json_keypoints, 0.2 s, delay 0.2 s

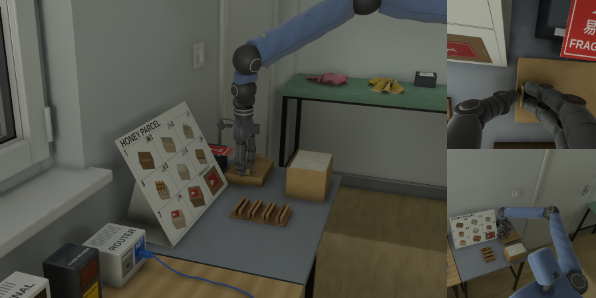R 906 -132 57, 0 -7 -100, 13 -99 7, 7, tips 0 -16 177, 15 14 178, -15 14 178. Base. Camera 349 1289 661, 38 -86 -33, -91 -41 2
{"arm": {"points": [905.5, -122.9, 176.5, 903.8, -118.2, 55.8, 907.3, -145.3, 57.8], "thumb": [0.0, -15.7, 176.6], "index": [15.2, 14.0, 178.4], "middle": [-15.2, 14.4, 178.2]}, "base": [0.0, 0.0, 0.000]}

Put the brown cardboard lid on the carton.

{"arm": {"points": [905.5, -123.0, 176.6, 904.2, -122.0, 56.2, 906.8, -141.8, 57.7], "thumb": [0.0, -12.2, 175.8], "index": [15.2, 9.1, 177.7], "middle": [-15.2, 10.8, 177.3]}}
